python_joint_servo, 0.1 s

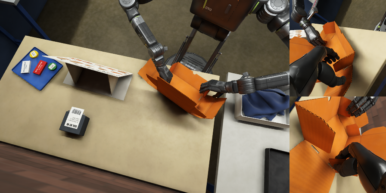R joints 72 42 -95 105 65 -34 -26, 464 -64 835, 39 -1 -92, 3 100 0, 0, tips 14 40 123, 21 52 126, 4 51 124, -12 49 120, -27 48 109. L joints 73 67 -90 115 100 -44 -63, 388 199 876, 25 -2 -97, 9 100 0, 56, tips 15 -13 124, 21 -83 125, 4 -83 125, -12 -83 121, -28 -87 110. Torso joints 305. Base. Camera 866 85 1818, -26 -19 -95, -54 84 -2
right.servo_j([1.264, 0.731, -1.664, 1.828, 1.127, -0.587, -0.454])
right.gripper.move(0.000)
right.move_thumb(0.014, 0.040, 0.123)
right.move_index(0.021, 0.052, 0.126)
right.move_middle(0.004, 0.051, 0.124)
right.move_ring(-0.012, 0.049, 0.120)
right.move_little(-0.027, 0.048, 0.109)
left.servo_j([1.279, 1.170, -1.571, 2.011, 1.750, -0.774, -1.098])
left.gripper.move(0.056)
left.move_thumb(0.015, -0.013, 0.124)
left.move_index(0.021, -0.083, 0.125)
left.move_middle(0.004, -0.083, 0.125)
left.move_ring(-0.012, -0.083, 0.121)
left.move_little(-0.028, -0.087, 0.110)
torso.move(0.305)
base.move(0.000, 0.000, 0.000)

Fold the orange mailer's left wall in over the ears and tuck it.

right.servo_j([1.259, 0.727, -1.673, 1.815, 1.149, -0.585, -0.466])
right.move_thumb(0.021, 0.077, 0.101)
right.move_index(0.019, 0.029, 0.113)
right.move_middle(0.005, 0.040, 0.119)
right.move_ring(-0.011, 0.046, 0.119)
right.move_little(-0.026, 0.048, 0.109)
left.servo_j([1.263, 1.134, -1.580, 2.004, 1.708, -0.743, -1.071])
left.gripper.move(0.047)
left.move_thumb(0.015, -0.016, 0.124)
left.move_index(0.021, -0.078, 0.125)
left.move_middle(0.004, -0.079, 0.125)
left.move_ring(-0.012, -0.079, 0.121)
left.move_little(-0.027, -0.077, 0.109)
